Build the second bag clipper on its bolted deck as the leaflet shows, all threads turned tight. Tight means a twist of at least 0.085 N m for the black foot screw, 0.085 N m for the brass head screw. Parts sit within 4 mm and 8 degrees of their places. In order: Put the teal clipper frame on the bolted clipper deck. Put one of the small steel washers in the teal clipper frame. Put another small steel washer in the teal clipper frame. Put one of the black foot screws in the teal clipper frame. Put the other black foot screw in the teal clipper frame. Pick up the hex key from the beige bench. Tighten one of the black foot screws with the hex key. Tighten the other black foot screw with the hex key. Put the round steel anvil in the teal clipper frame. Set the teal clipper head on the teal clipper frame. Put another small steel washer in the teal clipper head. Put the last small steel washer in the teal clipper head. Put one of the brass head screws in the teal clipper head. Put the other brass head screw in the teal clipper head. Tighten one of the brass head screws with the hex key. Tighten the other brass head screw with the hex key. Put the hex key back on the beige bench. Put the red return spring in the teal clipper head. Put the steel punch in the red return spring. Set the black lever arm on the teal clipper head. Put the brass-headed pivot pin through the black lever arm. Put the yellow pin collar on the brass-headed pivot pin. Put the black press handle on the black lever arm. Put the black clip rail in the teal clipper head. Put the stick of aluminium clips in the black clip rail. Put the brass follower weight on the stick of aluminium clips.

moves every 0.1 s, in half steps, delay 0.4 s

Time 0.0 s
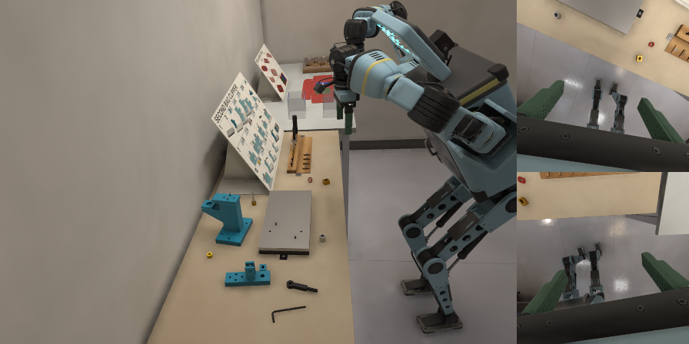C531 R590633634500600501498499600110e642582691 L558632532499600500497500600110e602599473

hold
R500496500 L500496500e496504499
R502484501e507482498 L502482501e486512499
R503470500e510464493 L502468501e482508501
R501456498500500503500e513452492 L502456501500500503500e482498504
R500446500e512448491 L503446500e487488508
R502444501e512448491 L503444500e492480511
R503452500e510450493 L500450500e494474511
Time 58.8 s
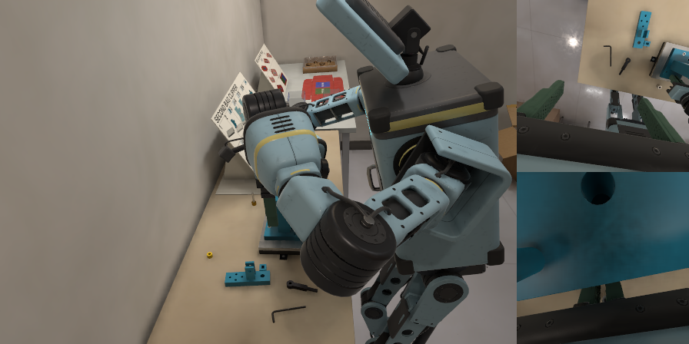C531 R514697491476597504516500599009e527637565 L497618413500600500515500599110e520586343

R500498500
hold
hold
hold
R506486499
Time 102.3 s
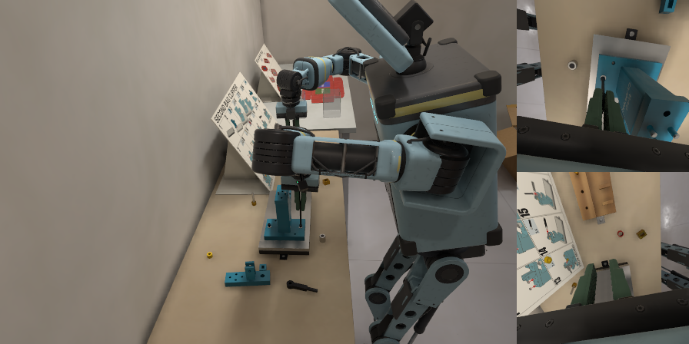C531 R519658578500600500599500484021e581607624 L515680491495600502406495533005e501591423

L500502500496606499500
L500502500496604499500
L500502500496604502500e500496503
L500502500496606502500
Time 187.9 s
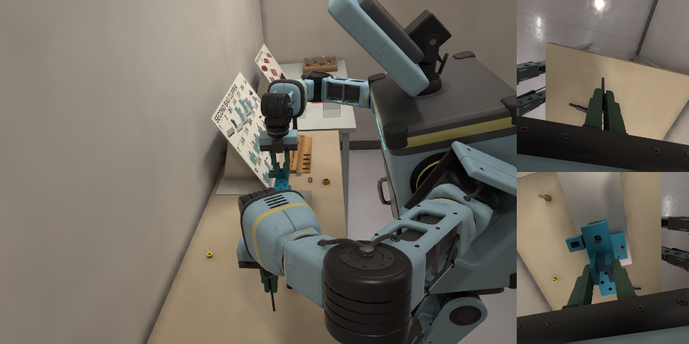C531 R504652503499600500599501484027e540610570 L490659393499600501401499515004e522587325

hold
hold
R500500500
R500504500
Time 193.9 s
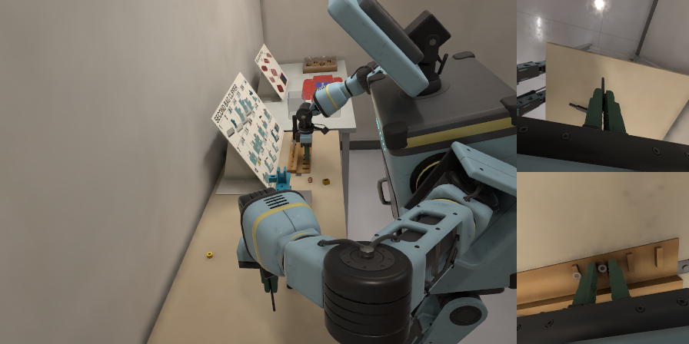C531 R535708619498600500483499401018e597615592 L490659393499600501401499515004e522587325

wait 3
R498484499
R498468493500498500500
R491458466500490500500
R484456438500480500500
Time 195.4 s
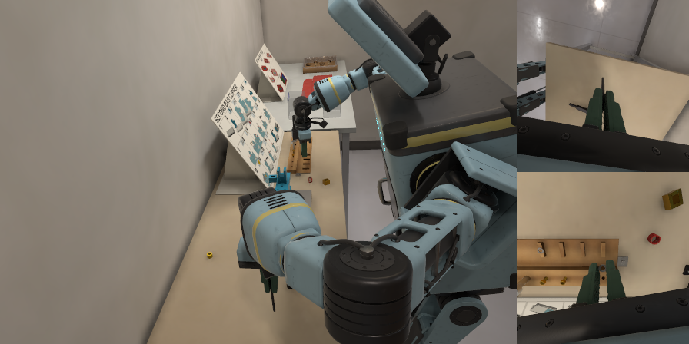C531 R530693600498600500506500400011e602610592 L490659393499600501401499515004e522587325

R475452408500468500500
R475452408500470500500
R476452406498470499500e441508495
R476452406498468499500
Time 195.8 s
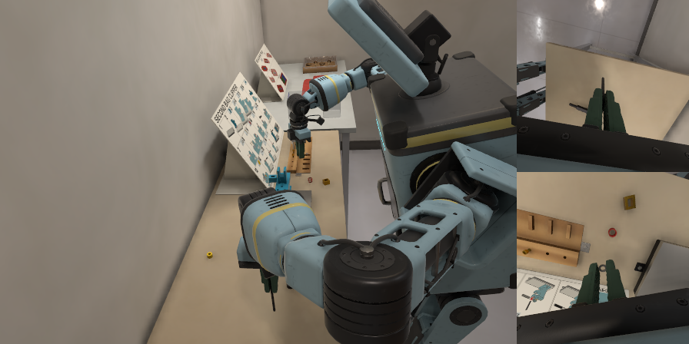C531 R524681577498600500533500405011e598610592 L490659393499600501401499515004e522587325

R473452407500468500500
R475454408500468500500
R475452408498468499500
R475450408498468499500
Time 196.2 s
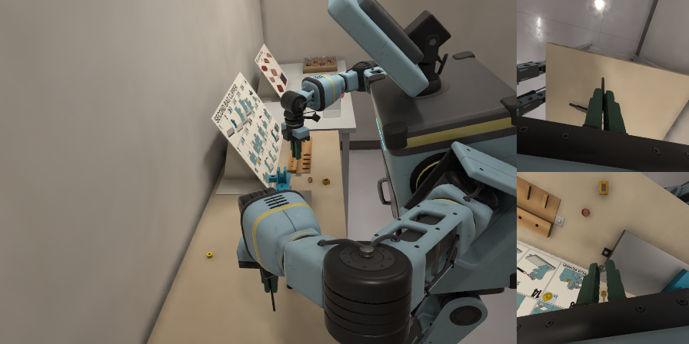C531 R519671557499600499554500416011e588613592 L490659393499600501401499515004e522587325

R475452408500468500500
R475454408500468500500
R473452407500468500500e409482451
R474450405500468500500e414460447
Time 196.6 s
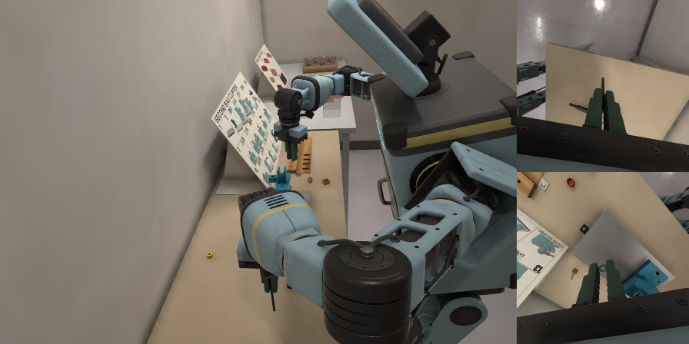C531 R514660537499600500573501431011e571615588 L490659394499600501401499515004e522587325

R475450408500470500500e421444445
R477458412498470499500e431446442
R480492427498466499500e446476449
R486526446499466502500
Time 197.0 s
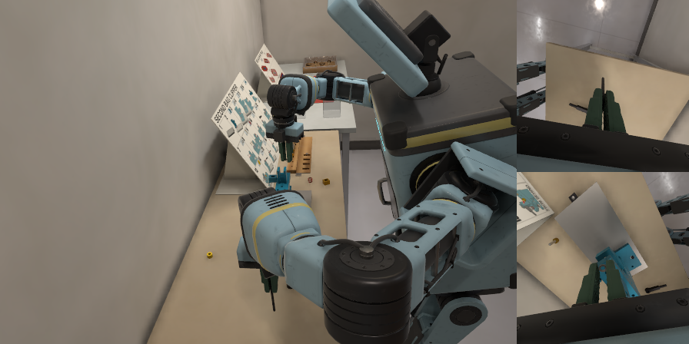C531 R509650517499600500587501451011e551614579 L490659394499600501401499515004e522587325

R492552474499478502500
R498556496500490500500
R502552504
R502542504
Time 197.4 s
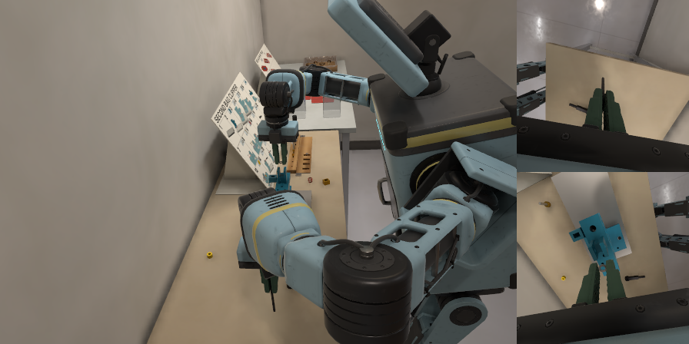C531 R504642499500600500596500473011e537604567 L490659393499600501401499515004e522587325

R500522503499500502500
R500508500
hold
R500500500
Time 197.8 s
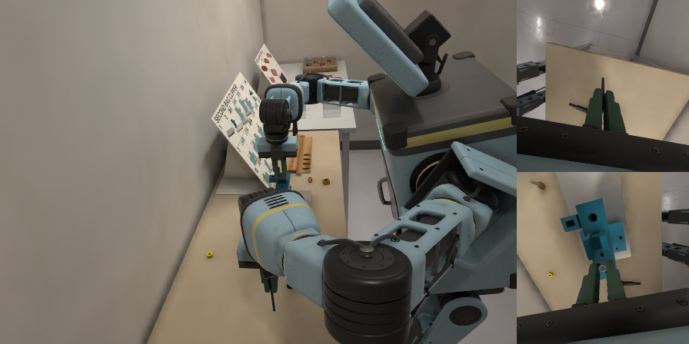C531 R503654496500600500599500484011e535610565 L490659394499600501401499515004e522587325

hold
hold
R500506503
R501514506
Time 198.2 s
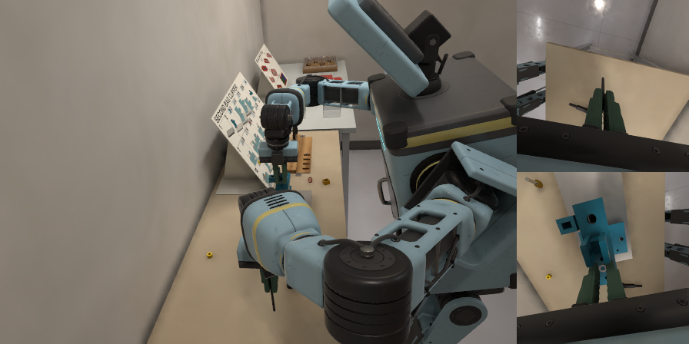C531 R503657496499600499599501484011e535612565 L490659393499600501401499515004e522587325

R502520507
R501518506
R500512503
R500506500
R500504500
hold
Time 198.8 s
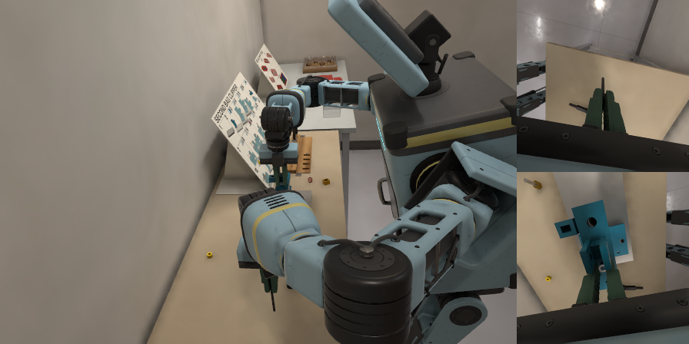C531 R503659497499600500599501484011e536613566 L490659393499600501401499515004e522587325

R500500500
hold
R500500500501500498507
hold
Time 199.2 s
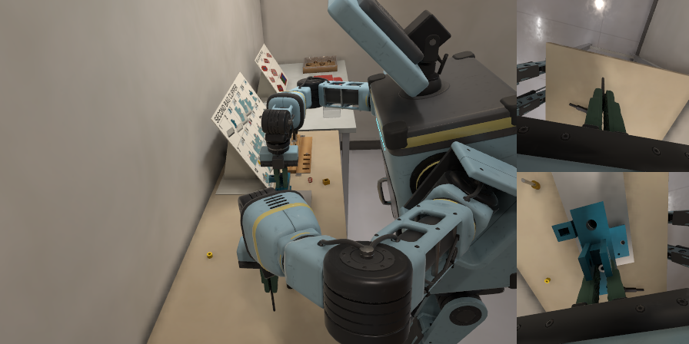C531 R503661497499600499599501484011e537614566 L490659393499600501401499515004e522587325

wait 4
R500478497
R499452494
R499430494
R502426504500502500500
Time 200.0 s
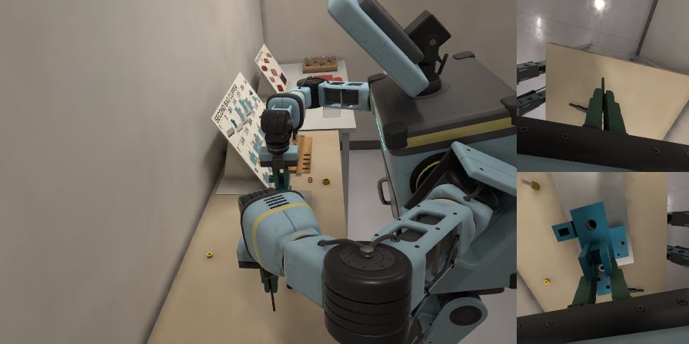C531 R503661497500600500599500484018e536614566 L490659393499600501401499515004e522587325

R509446537500514500500
R518478572500528500500
R525510597500534500500e578500567
R527528603500534500500e589508568
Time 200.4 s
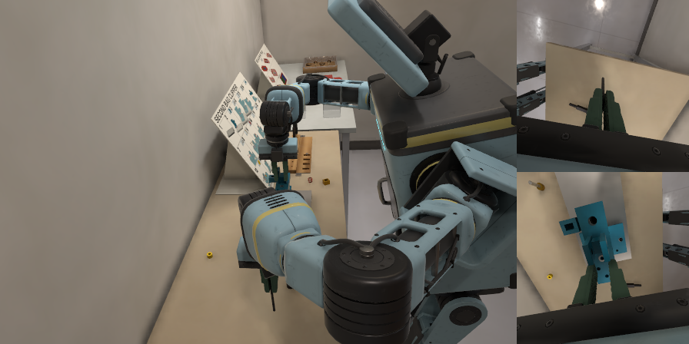C531 R503652496500600500599500484018e535609565 L490659393499600501401499515004e522587325

R529536605500534500500e594512561
R527540603500536500500
R527538603500536500500
R527538603500534500500
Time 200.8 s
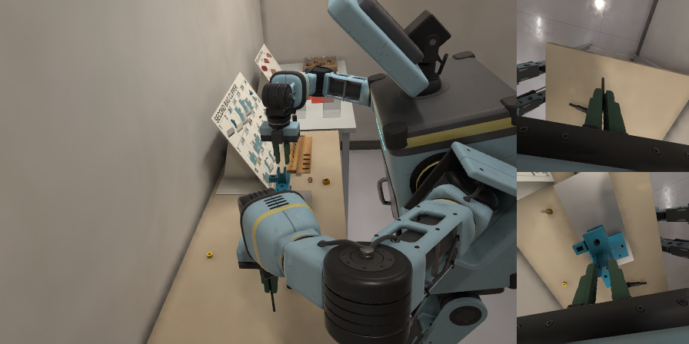C531 R506645506499600500596500470018e545606574 L490659393499600501401499515004e522587325

R527538603501534498500
R526538605501534498500
R525536602500534500500
R527536603502534501500
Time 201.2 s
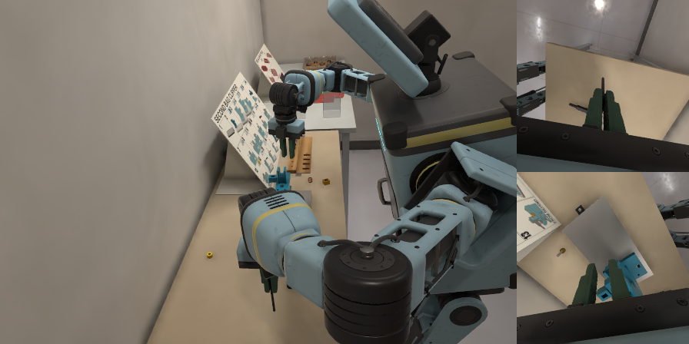C531 R512654532499600499583500444018e566609586 L490659393499600501401499515004e522587325

R527536603502534501500
R527538603500536500500
R527538603500536500500
R527538603502534501500
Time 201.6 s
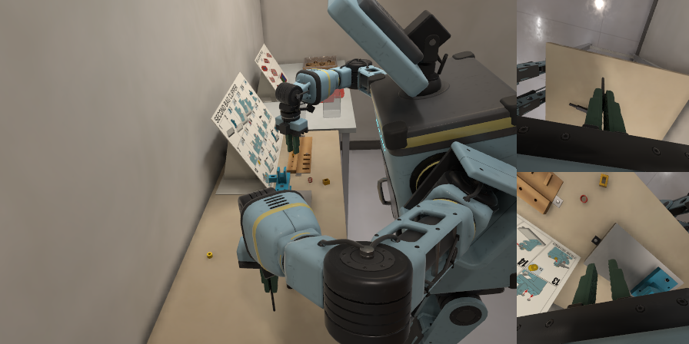C531 R517662554499600499565499424018e585610592 L490659393499600501401499515004e522587325

R527538603502534501500
R527538603500534500500
R527536603500534500500
R525536602501536498500
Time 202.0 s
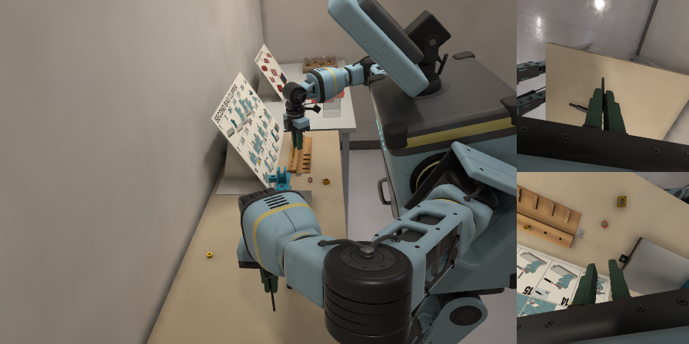C531 R523671577499600499543499410018e598608592 L490659393499600501401499515004e522587325

R525536602503536500500
R525540602502534501500
R526542595500534500500
R521546581500532500500
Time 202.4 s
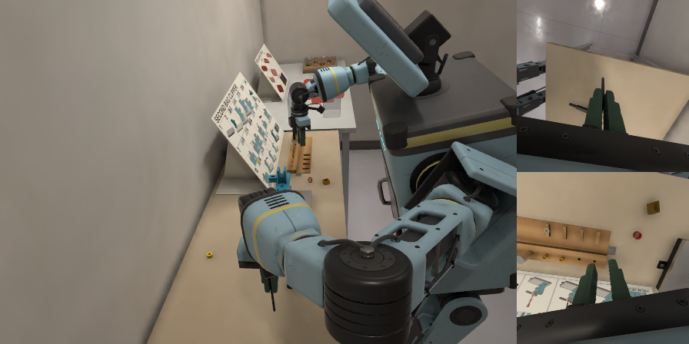C531 R528679599498600499519499402018e604607592 L490659393499600501401499515004e522587325

R513554555502520501500
R505558529
R501554508
R500544500e480508500
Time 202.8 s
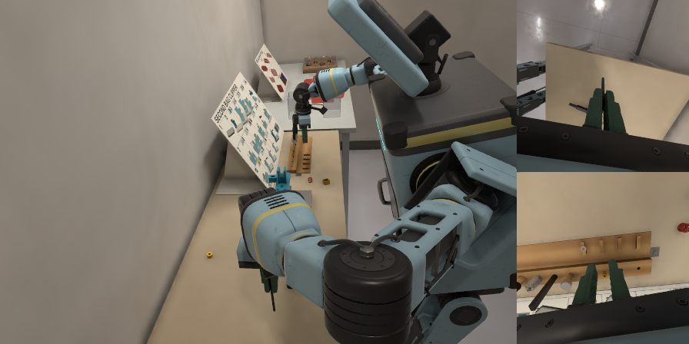C531 R533686619498600499495499400018e602609592 L490659393499600501401499515004e522587325

R498524499
R497506500
hold
hold
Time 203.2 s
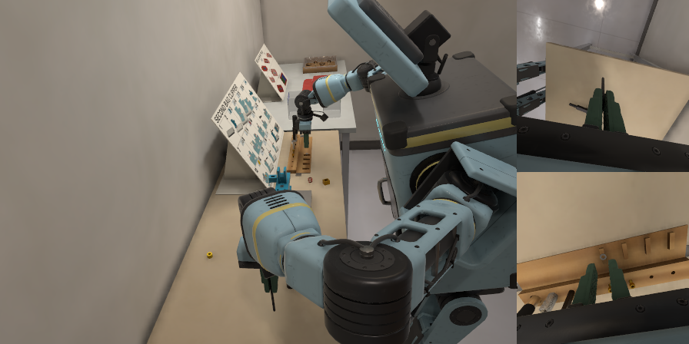C531 R536697629498600499483499401018e596613592 L490659393499600501401499515004e522587325

R500516500
R500532500
R500530500
R500518500
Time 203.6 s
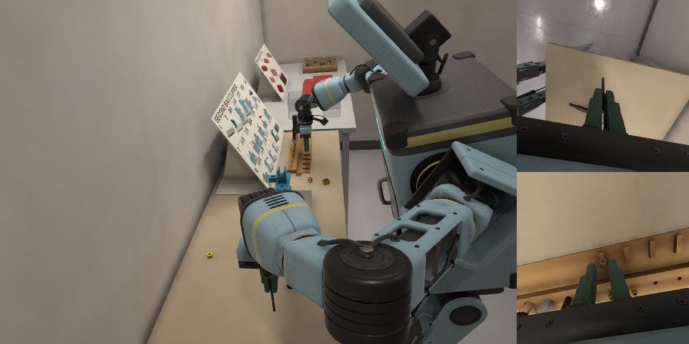C531 R535702629498600500483499401018e595614592 L490659393499600501401499515004e522587325

R500508500
hold
hold
R500500500500500500497
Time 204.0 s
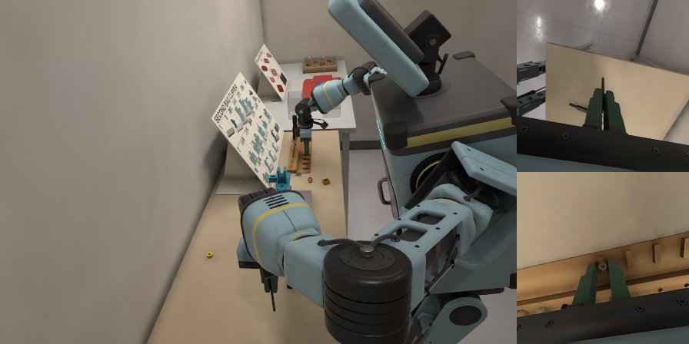C531 R535706629498600500483499401018e593615592 L490659393499600501401499515004e522587325

hold
R500500500500500500497
hold
R500500500500500500497
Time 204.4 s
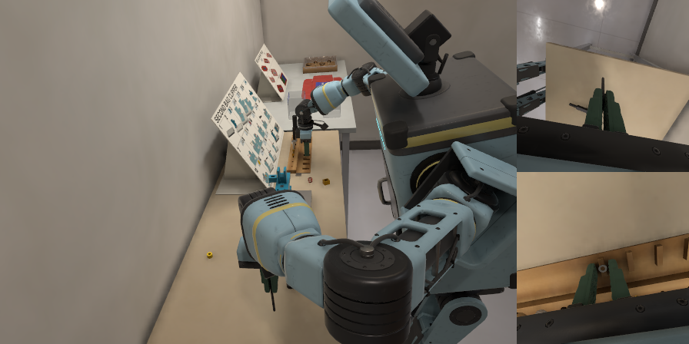C531 R535708629498600500483500401018e592616592 L490659393499600501401499515004e522587325

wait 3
R500484497
R497466490500498500500
R491454466500488500500
R484452432498476499500
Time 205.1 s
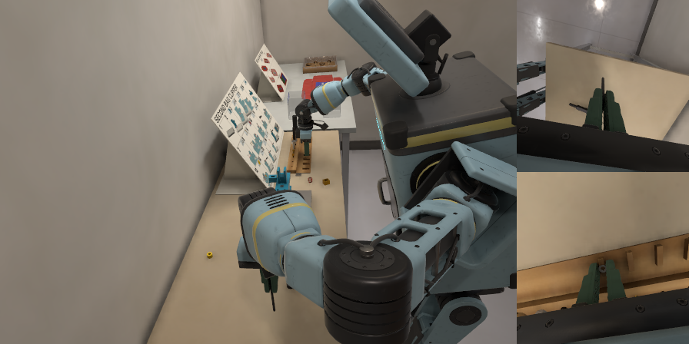C531 R535708629498600500483500401012e592616592 L490659393499600501401499515004e522587325

R478448413500470500500
R476448406500470500500
R475446403500468500500
R475448403498468499500
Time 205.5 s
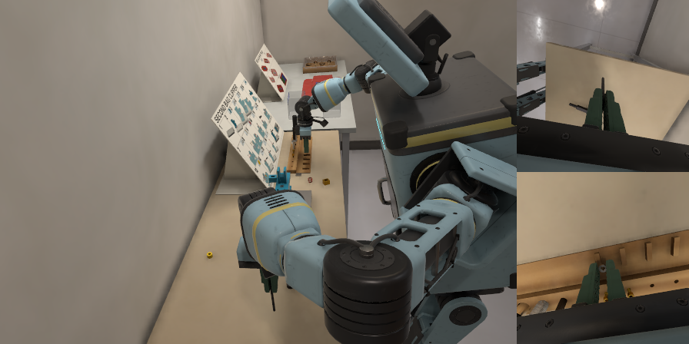C531 R535703628498600500485500401012e596613592 L490659394499600501401499515004e522587325

R477448405498468499500
R474448405498468499500
R475448403498470499500
R475448403498470499500
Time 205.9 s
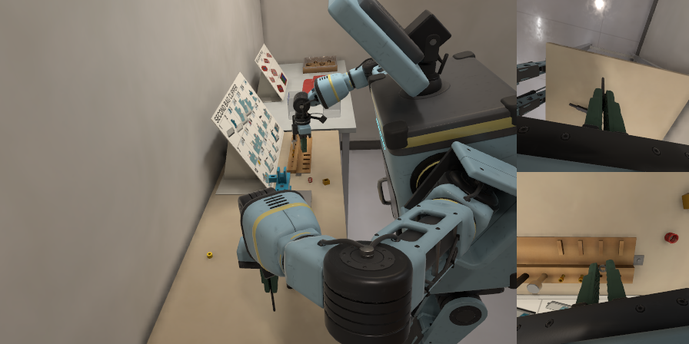C531 R531692608498600500507500400012e602609592 L490659393499600501401499515004e522587325

R475446403500468500500
R475448403500468500500
R475448403498468499500
R474448405498468499500e440498497
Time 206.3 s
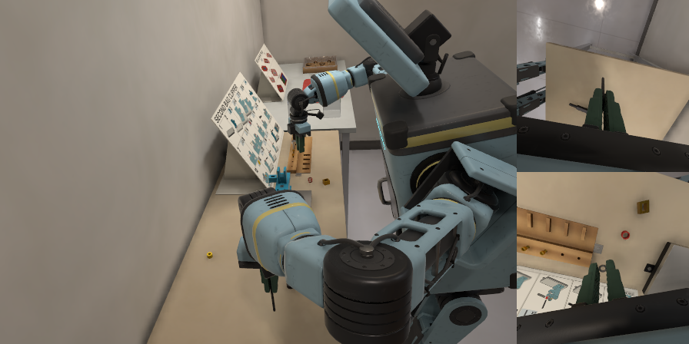C531 R525679585499600500533500406012e601608592 L490659393499600501401499515004e522587325

R474448405498468499500
R475446403500468500500
R475446403500468500500
R475448403498468499500
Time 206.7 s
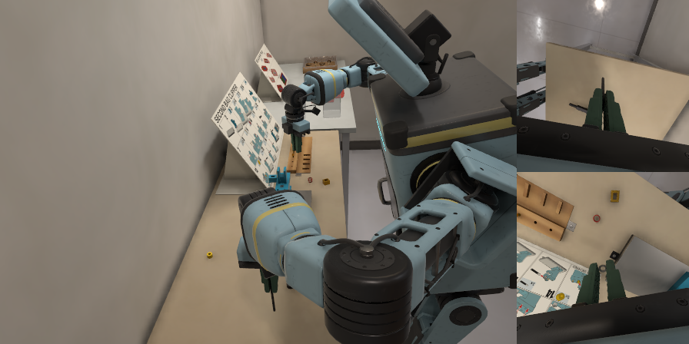C531 R520668564499600500555500416012e592610592 L490659393499600501401499515004e522587325

R475454401498468499500
R475458398500468500500
R473468397500468500500e405486456
R473476394498468499500e407484447
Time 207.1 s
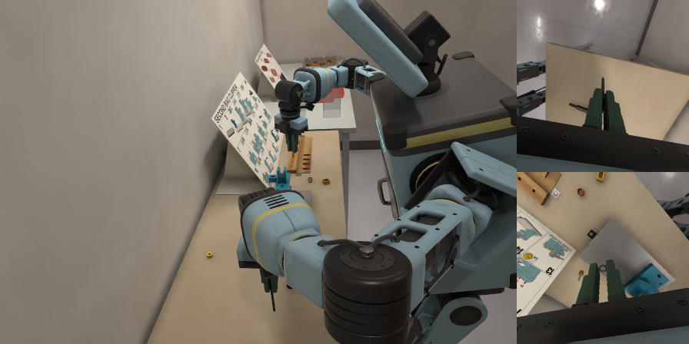C531 R516657546499600500571501430012e576609590 L490659393499600501401499515004e522587325

R473486394498468499500
R472494391499468502500
R473504394499468502500
R477510402500470500500
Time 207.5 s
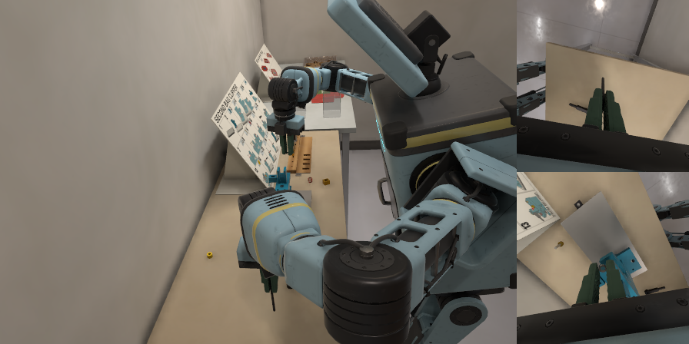C531 R510647522499600500588501452012e556607582 L490659393499600501401499515004e522587325

R483530429500480500500
R489546462499490502500
R495550486
R500542497
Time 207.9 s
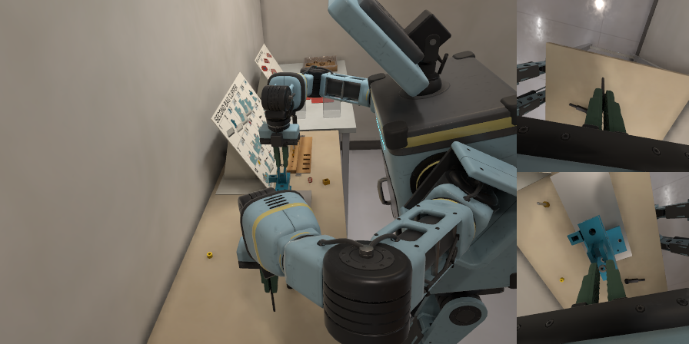C531 R504645498499600500597501474012e537606567 L490659393499600501401499515004e522587325

R502526501
hold
R500500500
hold
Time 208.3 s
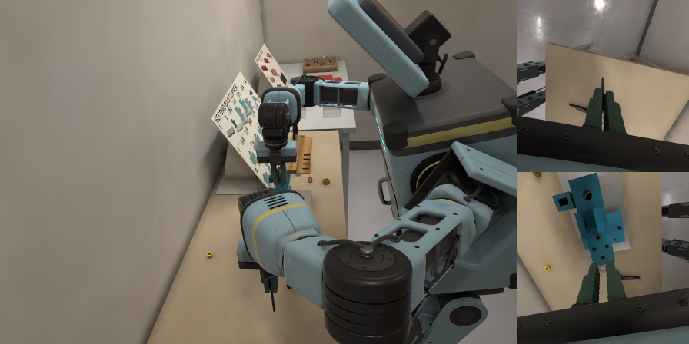C531 R502653488499600500599501484012e530610559 L490659393499600501401499515004e522587325

R500500500
R500506500
R500514500
R499518502
R499518502
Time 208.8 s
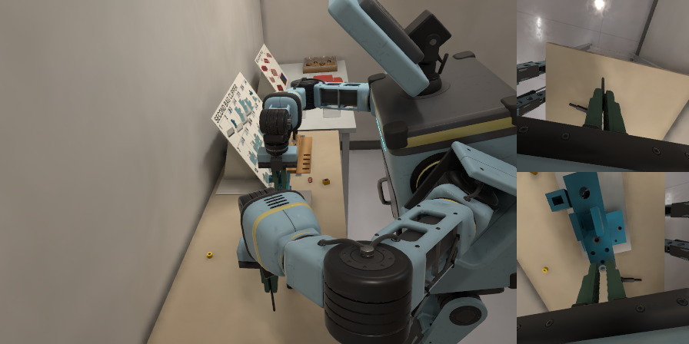C531 R502657488499600500599501484012e530612559 L490659393499600501401499515004e522587325

R500512500500500497500
R500508500
R500504500500500500500
hold
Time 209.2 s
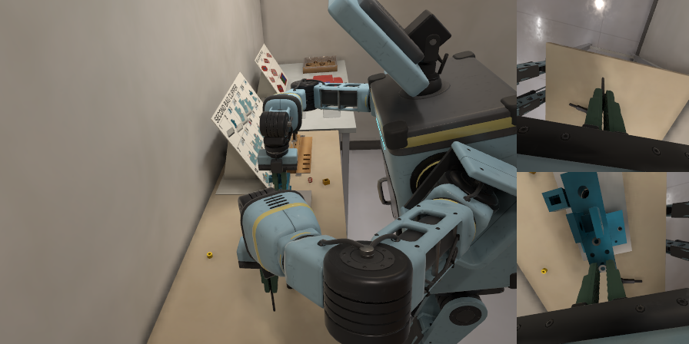C531 R502659488499600500599501484012e531613559 L490659393499600501401499515004e522587325

hold
hold
R500500500500500500506
hold
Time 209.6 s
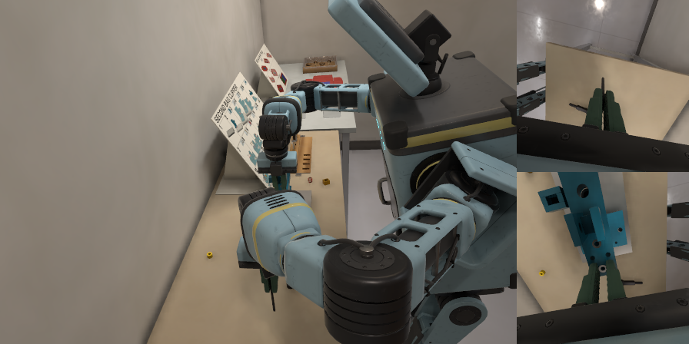C531 R502661488500600500599500484012e531614559 L490659393499600501401499515004e522587325

hold
hold
hold
hold
R500484500
